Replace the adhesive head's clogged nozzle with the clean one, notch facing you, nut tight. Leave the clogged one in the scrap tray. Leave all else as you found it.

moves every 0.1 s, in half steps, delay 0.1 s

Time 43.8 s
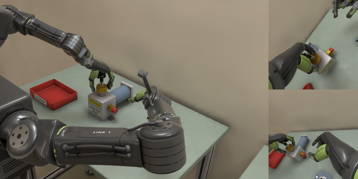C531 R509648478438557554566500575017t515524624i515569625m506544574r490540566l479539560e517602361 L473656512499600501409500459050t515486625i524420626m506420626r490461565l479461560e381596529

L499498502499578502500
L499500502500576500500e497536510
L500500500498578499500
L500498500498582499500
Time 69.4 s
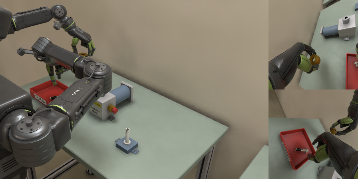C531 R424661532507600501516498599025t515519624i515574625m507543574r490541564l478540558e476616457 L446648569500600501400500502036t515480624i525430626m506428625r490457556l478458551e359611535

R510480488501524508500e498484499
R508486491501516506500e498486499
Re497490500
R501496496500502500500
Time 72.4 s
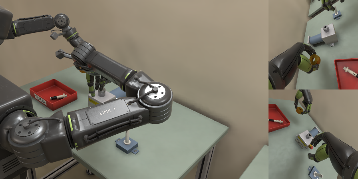C531 R474647485501600501535499594032t515522624i524569625m506569625r490540566l479539559e519609406 L450654550500600500404500527036t516480624i525430626m506428625r490457556l478458551e358614536

R587534419t500499500i500502500m500501500r500500501l500500501
R579550426t500499501i500502501m500502501
R568558437
R547548453
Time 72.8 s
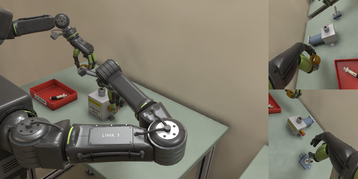C531 R494655468500600501535499594029t515525624i524568625m506568625r490540566l478539559e523617378 L450654550500600500404500527036t516480624i525430626m506428625r490457556l478458551e358614536

R530534470
R511516486
hold
hold
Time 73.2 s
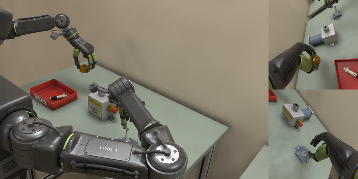C531 R502663461500600500535500594030t515525625i524569626m506569625r490541566l478539560e522621366 L450654550500600500404500527036t516480624i525430626m506428625r490457556l478458551e358614536

hold
hold
hold
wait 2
R499510494500502500500
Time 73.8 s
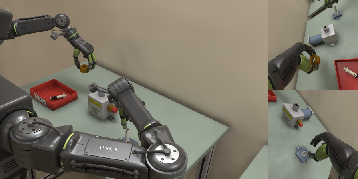C531 R501663461500600500535500594030t515525625i524569626m506569625r490541566l478539560e522621367 L450654550500600500404500527036t516480624i525430626m506428625r490457556l478458551e358614536

R500524487
R500534487
R500538490
R499534494 Lt500479495
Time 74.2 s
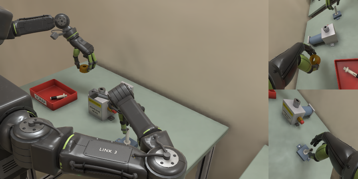C531 R502669459500600500536500593030t515525625i524569626m506569625r490541566l478539560e521623365 L450654550500600500404500527036t516480624i525430626m506428625r490457556l478458551e358614536

R498524499
R498512499
hold
hold
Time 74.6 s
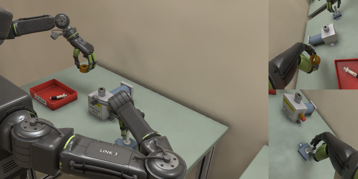C531 R502674459500600500536500593030t515525625i524569626m506569625r490541566l478539560e521625364 L450654550500600500404500527036t515480624i525430626m506428625r490457556l478458551e358614536

hold
Rt500506500i500494500m500495500
hold
Rt500506500i500493500m500494500
Rt500505500i500494500m500494500
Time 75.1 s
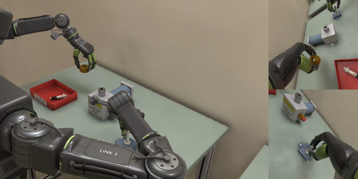C531 R502674459500600500536500593020t515530625i524564626m506565626r490541566l478539560e521625364 L450654550500600500404500527036t515480624i525430626m506428625r490457556l478458551e358614536

Rt500505500i500494500m500494500
Rt500505500i500493500m500494500
Rt500506500i500493500m500494500
Rt500501499i500493499m500499499
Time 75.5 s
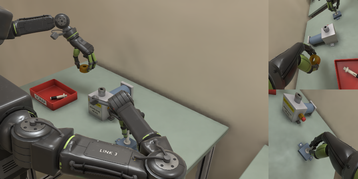C531 R502673459500600500536500593008t515535625i524556626m506559626r490541566l478539560e521625364 L450654550500600500404500527036t515480624i525430626m506428625r490457556l478458551e358614536

Rt500507497i499497498m500497498r500500499 Lt502479495
Rt501513496i498497498m499495497r500500497l501500498
hold
Rt501511497r500500497l501501497
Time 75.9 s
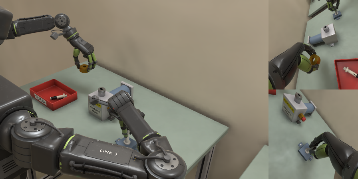C531 R502673459500600500536500593005t515536624i523555626m506558625r490541564l479539558e521625364 L450654550500600500404500527036t515480624i525430626m506428625r490457556l478458551e358614536

Rt501509497i499495498r500500497
Rr500500497l500500498
Rr500500497l500500498
hold
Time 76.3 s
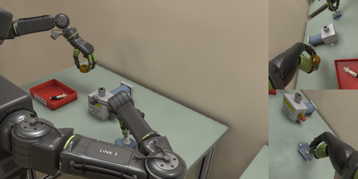C531 R502674459500600500536500593005t515536624i523555625m506558625r490540561l479540556e521625364 L450654550500600500404500527036t515480624i525430626m506428625r490457556l478458551e358614536

Rr500501497l500501498
hold
Rr500501498l500501498
R498488499e502488501
R497470500t500510497r499501498l500501498
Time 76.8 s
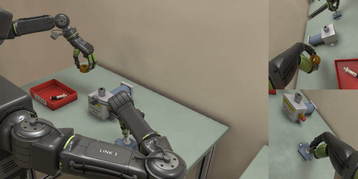C531 R502673459500600500536500593005t515536624i523555625m506558625r490541558l478541553e521625364 L450654550500600500404500527036t515480624i525430626m506428625r490457556l478458551e358614536

R492446509
R484424526
R478412542
R474406551 Lt503479495i498510498
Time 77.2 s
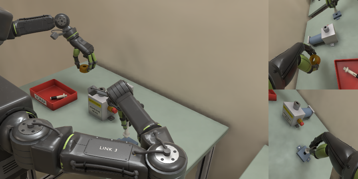C531 R500663461500600500536499593005t515536624i523555625m506558625r490542556l478542551e522621368 L450654550500600500404500527036t515480624i525430626m506428625r490457556l478458551e358615536

R467410559
R462420568
R458438579
R452458590e485464609
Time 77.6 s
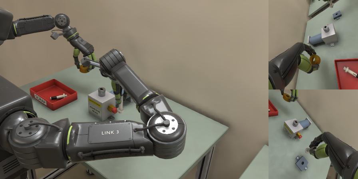C531 R494644474500600500536500593005t515536624i523555625m506558625r490542556l478542551e523612386 L450654550500600500404500527036t516480624i524430626m506428625r490457556l478458551e358615536

R450476596e475466609
R448488597m500494497r500501500e469478607
R450496596t501512496m500493497
R451502591t501513496i499494498m500492497
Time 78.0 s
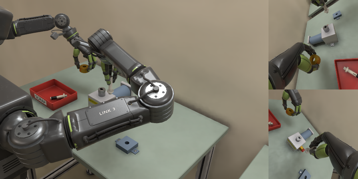C531 R483638495500600499536500593005t515536624i523555625m506558625r490542556l478542551e517605410 L450654550500600500404500527036t516480624i524430626m506428625r490457556l478458551e358614536

R464514569t501514495
R481526536m500492496
R494524511
R501512498502498501500t501511496i499495498m500493496
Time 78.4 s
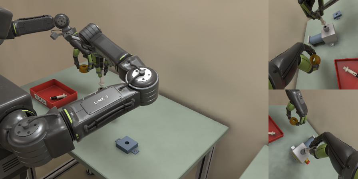C531 R474641511501600499536500593004t515537624i524554625m506558626r490543556l478542551e510605425 L449654551500600500404500527036t516480624i524430626m506428625r490457556l478458551e358614536

R501502496t500509497i499496498m500494497 Lt500479495
R500498497
Ri499497499
R500500497501500498500
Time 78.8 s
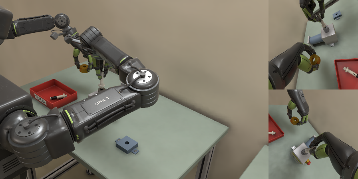C531 R474643511500600500535500594005t515536624i524554625m506558625r490543556l478542551e510606425 L450654550500600500404500527036t516480624i524430626m506428625r490457556l478458551e358614536

R499502494503500497500
R498506493503500497500
R499508494
R500508497
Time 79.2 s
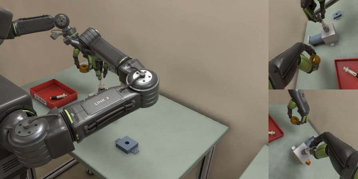C531 R474644511502600501535498594005t515536624i524555625m506558625r490543556l478542551e510606425 L450654550500600500404500527036t515480624i524430626m506428625r490457556l478458551e358614536

R500508497
R500510497
R500510497
R500506497
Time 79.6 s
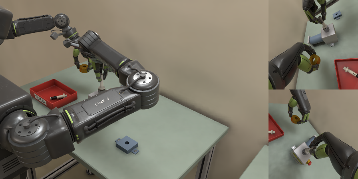C531 R474646511502600501535498594005t515536624i524555625m506558625r490543556l478542551e511607425 L450654550500600500404500527036t515480624i524430626m506428625r490457556l478458551e358614536

R500498497t501511496i499496498m499493497
Rt501512496
hold
Ri499495499
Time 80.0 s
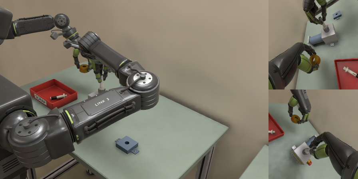C531 R474647511502600501535498594004t515537624i524554625m506558625r490543556l478542551e511608425 L450654550500600500404500527036t515480624i524430626m506428625r490457556l478458551e358614536

hold
hold
R501498496t501510497i499496498
Rt500504499i500499499m500497499
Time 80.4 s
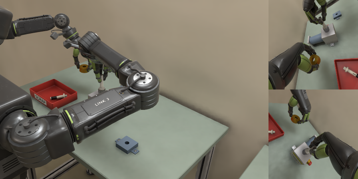C531 R474647511502600501535498594004t515537624i524554625m506558625r490543556l478542551e511608425 L450654550500600500404500527036t515480624i524430626m506428625r490457556l478458551e358614536

Rt500499500i500501500m500501500
R500492497t500497500i500503500m500503500 L501494496500498500500
R500476497t500496500i500505500m500505500 L506486487500484500500
R502460494502500501500t500487500i501515500m500513500r500499504l501498502 L509474476500466500500
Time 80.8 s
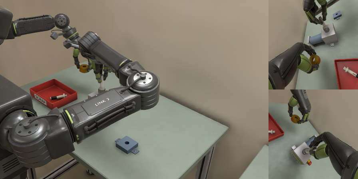C531 R474647511502600501535498594008t515535624i524556625m506560625r490543556l478542551e511607425 L450654550500600500404500526036t515480624i524430626m506428625r490457556l478458551e358614536

R519452477508504512500t500490500i500514500m500510500l500499503 L516460464503446500500
R538452457514510524500i499509500m500505500r500497504l501498506 L523452454503432500500
R557470441519512534500r500499505l500499504 L528448448501426498500
R566490433525514539500r500499505 L528448448500424500500e530438486
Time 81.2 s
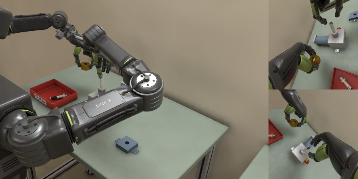C531 R478638507493600506539497592031t515524624i524570625m506571625r490541560l478540554e514606418 L453647544500600501401500490036t515480624i524430626m506428625r490457556l478458551e356607534

R569504429527516543500m501500500r500500504l500500502 L528450450500422500500e548430480
R567510431526516544500 L526454449501418498500e566430474
R565518434526516544500 L526464446501416498500e582436467
R562526437527518546500r500500501l501500501 L526474446501416498500e597444458
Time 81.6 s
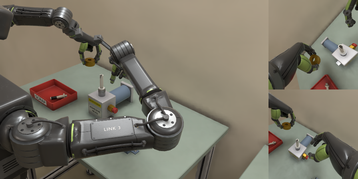C531 R492637493465590526551494586032t515523624i523570625m506570625r490540565l478540558e523618391 L460637534500600500423500436036t515480624i524430626m506428625r490457556l478458551e366593531

R558532442526516544500 L528486448500416500500e603454450
R552536450525514542500 L528494448498416499500e608466444
R541532463520512532500l500500501 L526500449498416499500e608478438
R528520476513510521500 L524502449500418500500e606490434
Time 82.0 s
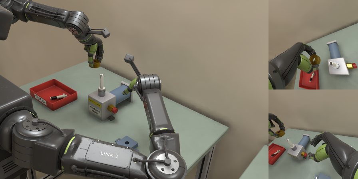C531 R504644482443567547562498578032t515523624i523570625m507570625r490540566l479539559e521628365 L466633522500600500475500403036t515480624i524430626m506428625r490457556l478458551e388583521

R513510487505506512500 L521510453500424500500e594498433
R501502496502502504500 L519520458500432500500e579498433
L510526475500454500500e553506455
L502528488e526512485
